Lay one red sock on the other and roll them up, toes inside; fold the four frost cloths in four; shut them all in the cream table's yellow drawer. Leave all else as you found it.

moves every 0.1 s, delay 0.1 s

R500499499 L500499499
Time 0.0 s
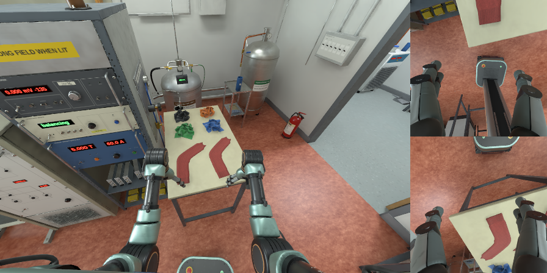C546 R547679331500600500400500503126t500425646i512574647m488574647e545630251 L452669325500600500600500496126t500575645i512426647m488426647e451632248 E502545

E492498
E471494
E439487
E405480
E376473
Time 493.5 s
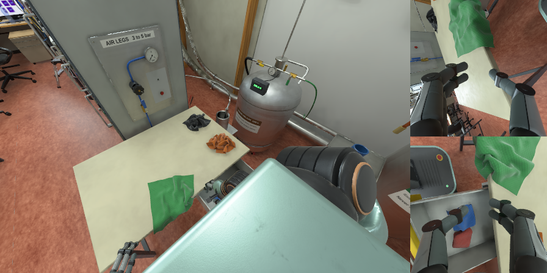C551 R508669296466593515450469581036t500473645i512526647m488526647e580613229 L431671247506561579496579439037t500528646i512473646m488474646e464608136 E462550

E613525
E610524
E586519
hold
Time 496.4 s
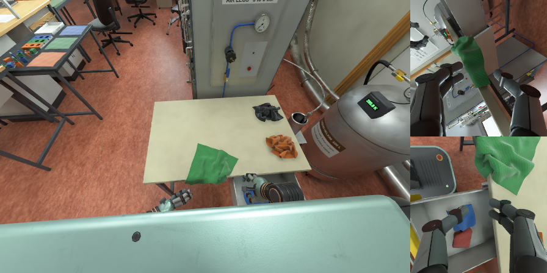C558 R546665281480593531504469595036t500473645i512526647m488526647e568610184 L474694280576522561451581533055t500537646i512464646m488465646e435621191 E496558

L512497521
L510495519
L507492514
L505489508
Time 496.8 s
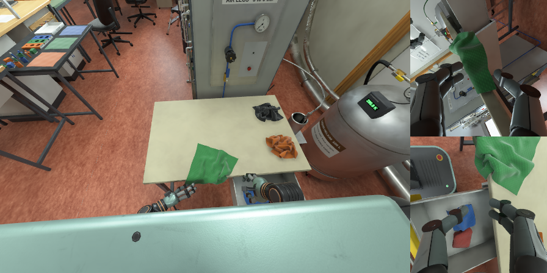C558 R546666281480593531504469595036t500473645i512526647m488526647e568610184 L479692288577521561451580534055t500537646i512464646m488465646e438624197 E496558

L502489503
L501492501
hold
hold
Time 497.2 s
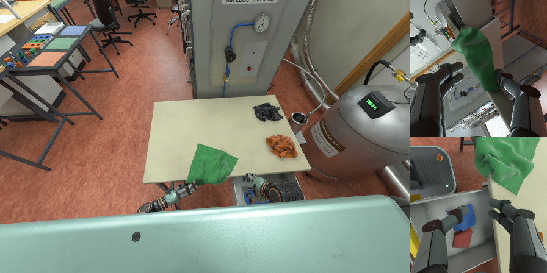C558 R546666281480593531504469595036t500473645i512526647m488526647e568610184 L480689289577521561451580534055t500537646i512464646m488465646e439623196 E496558

hold
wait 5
L500499498t500495500i500505500m500505500
L500498497
L500497496t500495500i500505500m500505500
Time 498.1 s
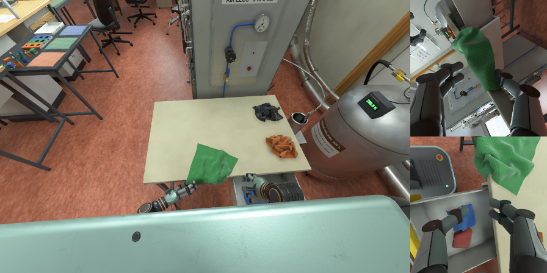C558 R546666281480593531504469595036t500473645i512526647m488526647e568610184 L480689289577521561451580534051t500535646i512466646m488466646e439623195 E496558

L499497497t500495500i500505500m500505500
L499497498t500495500i500505500m500505500
L498497499t500495500i500505500m500505500
L498497500t500495500i500505500m500505500
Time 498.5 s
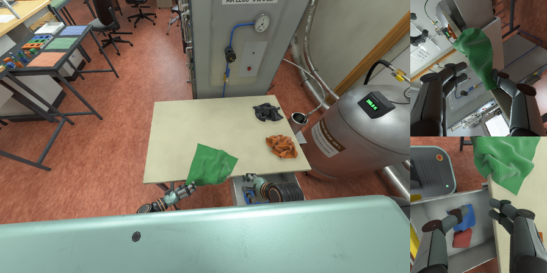C558 R546665281480593531504469595036t500473645i512526647m488526647e568610184 L479688288577521561451580534039t500529646i512472646m488472646e439622194 E496558

L498498500t500495500i500505500m500505500
Lt500495500i500505500m500505500
L499500500t500495500i500505500m500505500
L498501500t500495500i500505500m500505500
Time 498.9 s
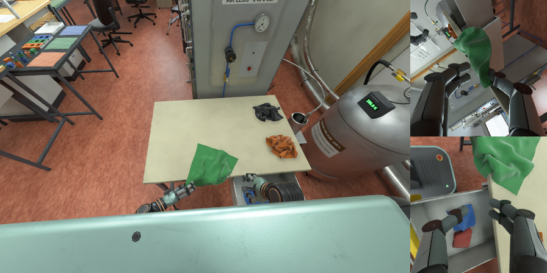C558 R546665281480593531504469595036t500473645i512526647m488526647e568610184 L479687288577521561451580534028t500523646i512478646m488478646e439622193 E496558

L498502500t500495500i500505500m500505500
L498502500t500495500i500505500m500505500
L499502501t500495500i500505500m500505500
L498503501t500495500i500505500m500505500
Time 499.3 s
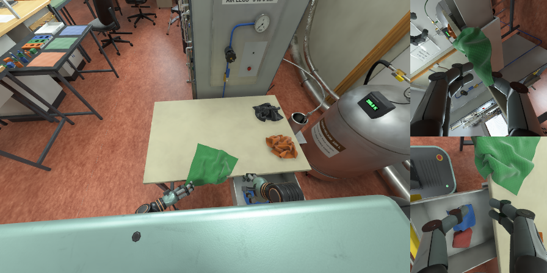C558 R546665281480593531504469595036t500473645i512526647m488526647e568610184 L478688288577521561451580534016t500517646i512483646m488484646e438622194 E496558

L498503501t500495500i500505500m500505500
Lt500495500i500505500m500505500
L499502501t500495500i500505500m500505500
L498502501t500495500i500505500m500505500
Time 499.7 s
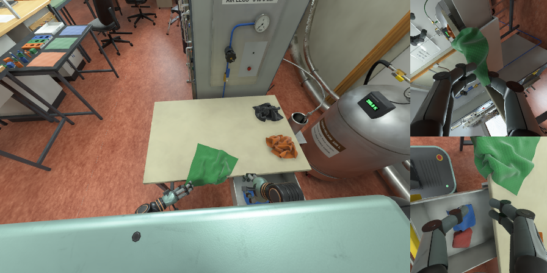C558 R546665281480593531504469595036t500473645i512526647m488526647e568610184 L477689288577521561451580534004t500511646i512489647m488489647e438623195 E496558

L498502501t500495500i500505500m500505500
L498502501t500495500i500505500m500505500
L499502501t500494500i500505500m500506500
Li500506499m500506499
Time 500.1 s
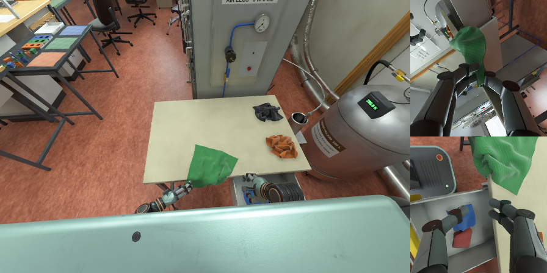C558 R546665281480593531504469595036t500473645i512526647m488526647e568610184 L477690289577521561451580534000t500507647i512493647m488493648e437623196 E496558

Lt500493497i500505498m500506498
Lt500483491i500513494m500514493
Lt500475485i500520490m500521489
Lt500473483i500522489m500523488
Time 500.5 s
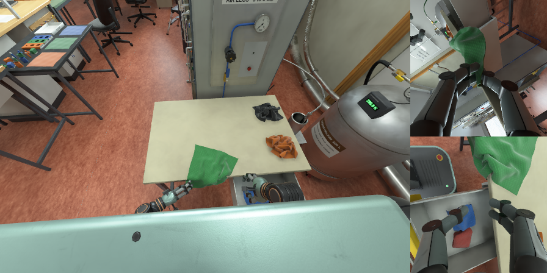C558 R546665281480593531504469595036t500473645i512526647m488526647e568610184 L477690289577521561451580534000t500505647i512495647m488494648e437623196 E496558

hold
Lm500521489
hold
hold
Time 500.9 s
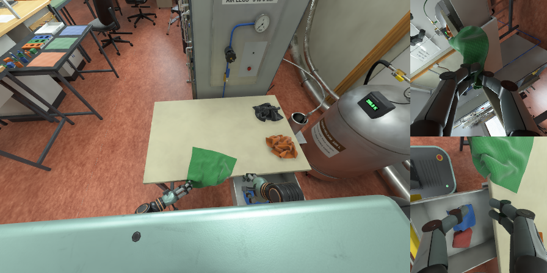C558 R546665281480593531504469595036t500473645i512526647m488526647e568610184 L477690289577521561451580534000t500504646i512496647m488496647e437623196 E496558

hold
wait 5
L499494498496498500500
L499489496491497499500
L499484493486496498500
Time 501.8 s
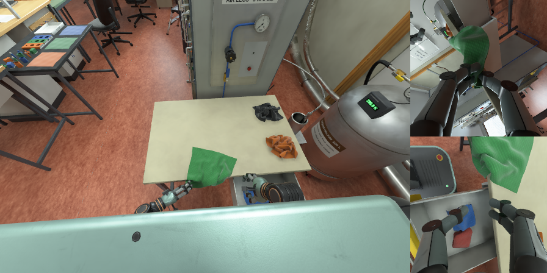C558 R546666281480593531504469595036t500473645i512526647m488526647e568610184 L476689288576523561451581531000t500503646i512496647m488496647e437623195 E496558

L499482493484496498500
L499480493483495497500
L499480495482495497500
L500481498482495497500
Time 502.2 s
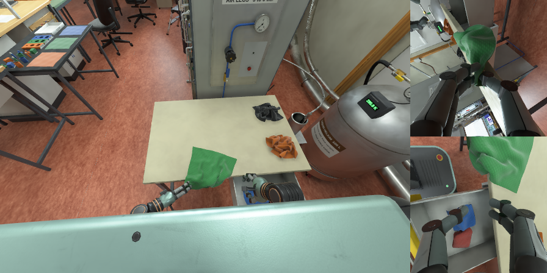C558 R546666281480593531504469595036t500473645i512526647m488526647e568610184 L476682285573534559452588508000t500503645i512496647m488497647e438618186 E496558

L500483500483495496500t500476485
L500484502483495495500
L500485503483495494500
L499486505482495494500
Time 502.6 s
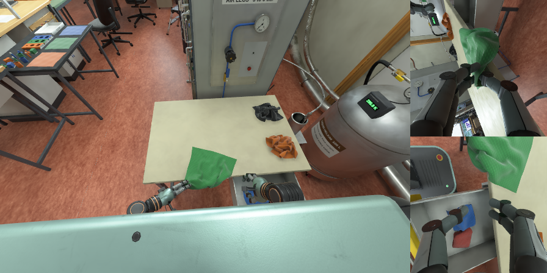C558 R546666281480593531504469595036t500473645i512526647m488526647e568610184 L476675285571544554457589484000t500503645i512495647m488497647e439615182 E496558

L499487505483495494500
L500487507482495494500
L500488508483495494500
L500487510483495494500
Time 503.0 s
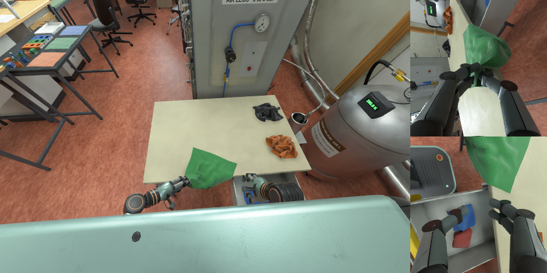C558 R546665281480593531504469595036t500473645i512526647m488526647e568610184 L476670287572551548466585460000t500502645i512495647m488497647e438616183 E496558

L500487511482495494500
L500488511482495494500
L500488512483495494500
L500487513483496494500
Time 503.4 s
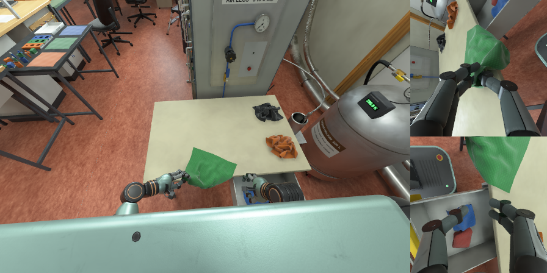C558 R546665281480593531504469595036t500473645i512526647m488526647e568610184 L476665291573556539477575438000t500502645i512495647m488498647e437620189 E496558

L500486514483496494500
L499485514483495494500
L500485514483495494500
L500484515485495495500
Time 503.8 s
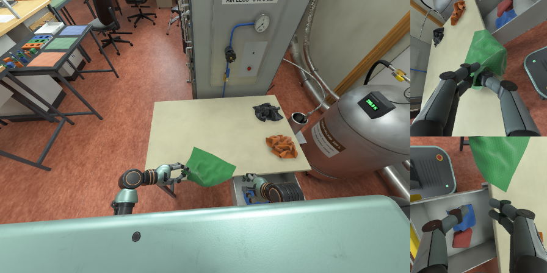C558 R546666281480593531504469595036t500473645i512526647m488526647e568610184 L476660297576558531487559421000t500502645i512495647m488498647e435624198 E496558

L501482517486495495500
L502480519489495496500
L503478522490495497500
L504476525491495498500
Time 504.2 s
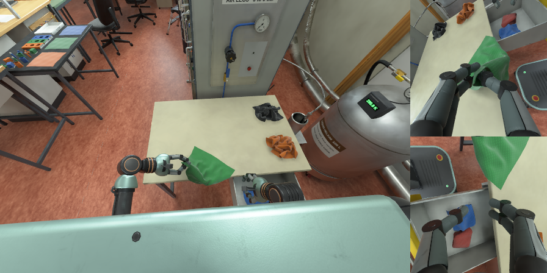C558 R546665281480593531504469595036t500473645i512526647m488526647e568610184 L476652304577558525496544410000t500502645i512495647m488498647e435628209 E496558

L504474529490494498500
L505473532491494498500
L505474531491495498500
L504478526493496498500
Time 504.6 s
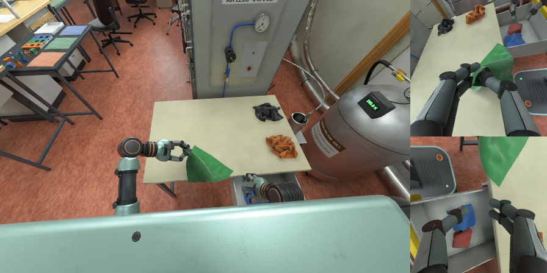C558 R546666281480593531504469595036t500473645i512526647m488526647e568610184 L478642316577559523504532405000t500502645i512495647m488498647e438630224 E496558

L503485518495497499500
L501492508498498499500
L500496502
hold
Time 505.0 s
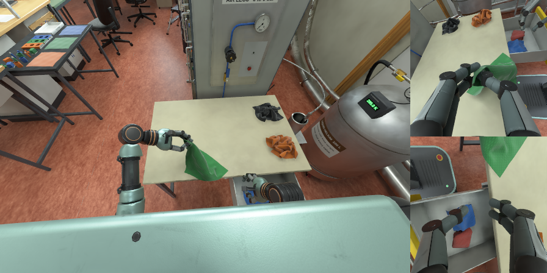C558 R546666281480593531504469595036t500473645i512526647m488526647e568610184 L479637322577560522508526404000t500502645i512495647m488498647e440629235 E496558

L500499499
hold
hold
hold
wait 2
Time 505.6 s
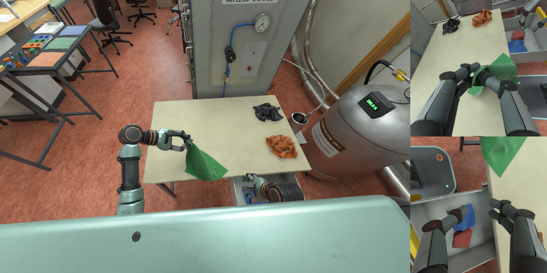C558 R546666281480593531504469595036t500473645i512526647m488526647e568610184 L479637322577559522508526404000t500502645i512495647m488498647e440629235 E496558

R500497499 L500497499
R500491499e500491500 L500491499e501491501
R500483499e500482500 L500482499e501482501
R500476500e500477500 L500475500e500477501
R500472499e501477500 L500471499e500477503
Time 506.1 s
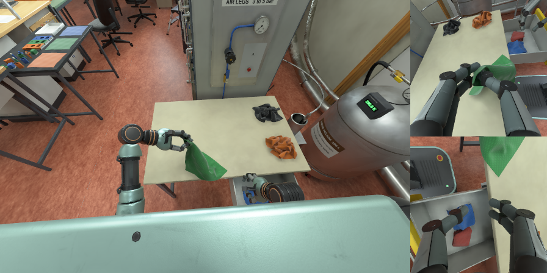C558 R546665281480593531504469595036t500473645i512526647m488526647e568610184 L479636322577559522508526404000t500502645i512495647m488498647e440629235 E496558

R500473499e501478500 L500473499e500478502
R500477499e500479500 L500478499e500479501
R500478500e500479500 L500479499e500479501
R500478500e500478500 L500478499e500478500
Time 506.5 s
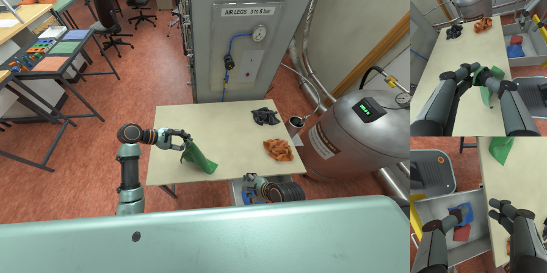C558 R546664280480593531504469595036t500473645i512526647m488526647e568610184 L479635322577559522508526404000t500502645i512495647m488498647e440629236 E496558

R500478500e500478500 L500477499e500478501
R500478499e500478500 L500478499e500478501
R500478499e500478500 L500479500e500478501
R500483499e498478500 L500483499e500478499
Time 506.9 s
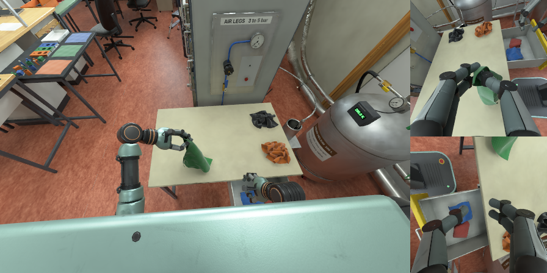C558 R546664281480593531504469595036t500473645i512526647m488526647e568610184 L479635322577559522508526404000t500502645i512495647m488498647e440629236 E496558

R499490499e498484500 L500490499e500484498
hold
hold
R500499500
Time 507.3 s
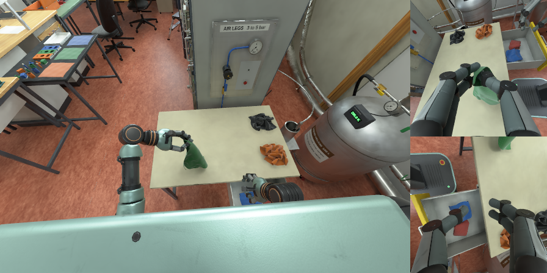C558 R546666281480593531504469595036t500473645i512526647m488526647e568610184 L479637322577559522508526404000t500502645i512495647m488498647e440629235 E496558

hold
hold
R500499499
hold
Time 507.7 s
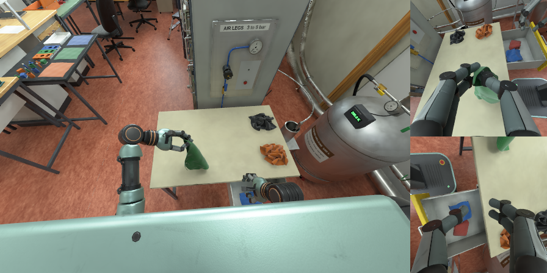C558 R546666281480593531504469595036t500473645i512526647m488526647e568610184 L479637322577559522508526404000t500502645i512495647m488498647e440629235 E496558

hold
hold
hold
hold
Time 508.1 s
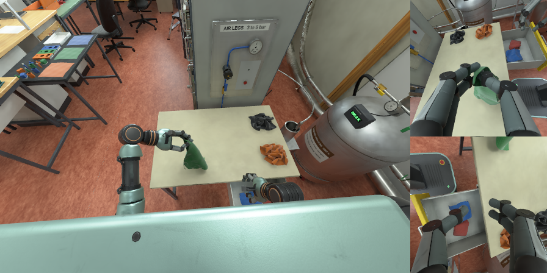C558 R546665281480593531504469595036t500473645i512526647m488526647e568610184 L479637322577559522508526404000t500502645i512495647m488498647e440629235 E496558

hold
hold
hold
hold
